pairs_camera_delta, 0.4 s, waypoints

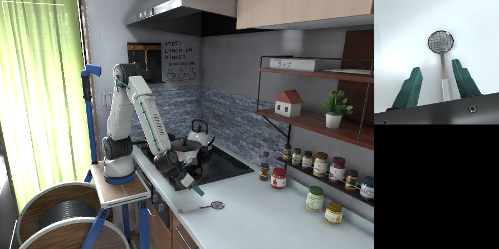R 53 300 1185, 63 66 41, 37 21 -91, 46. Camera 696, 0 -96 -28

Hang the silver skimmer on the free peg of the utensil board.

position x=-4 y=+75 z=+11 rotation rx=+2.1 ry=+3.5 rz=+4.3
